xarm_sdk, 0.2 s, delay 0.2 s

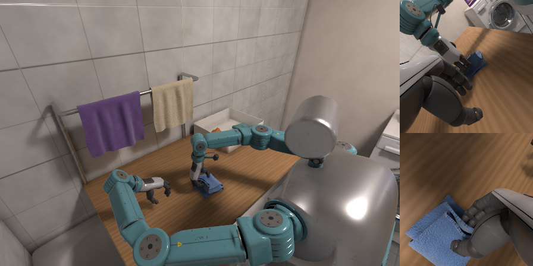R 530 81 59, -4 -55 -83, 6 83 -56, 33, tips 15 23 124, 21 70 125, 4 70 125. L 545 315 103, -2 -23 -97, 6 97 -23, 36, tips 15 -21 124, 21 -72 125, 4 -72 125. Base. Camera 4 574 762, 64 -57 -51, -67 -74 -1
right.set_servo_cartesian([530.5, 80.9, 59.4, -146.2, -0.1, 175.5])
right.set_gripper_position(290)
right.move_thumb(15.2, 22.7, 124.3)
right.move_index(21.0, 70.5, 125.0)
right.move_middle(3.8, 70.4, 125.4)
left.set_servo_cartesian([545.0, 314.8, 102.7, -166.9, -0.2, 176.5])
left.set_gripper_position(321)
left.move_thumb(15.1, -21.0, 124.3)
left.move_index(21.1, -72.2, 125.3)
left.move_middle(4.0, -72.3, 125.3)
base.move(0.0, 0.0, 0.0)

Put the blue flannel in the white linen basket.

right.set_servo_cartesian([530.9, 85.5, 61.1, -147.8, 0.1, 175.5])
right.set_gripper_position(351)
right.move_thumb(15.1, 17.8, 124.3)
right.move_index(21.0, 75.4, 124.9)
right.move_middle(3.8, 75.4, 125.4)
left.set_servo_cartesian([545.0, 314.9, 102.8, -166.9, -0.2, 176.5])
left.set_gripper_position(320)
left.move_thumb(15.2, -20.7, 123.8)
left.move_middle(4.0, -72.4, 124.6)
base.move(0.0, -0.2, 0.0)
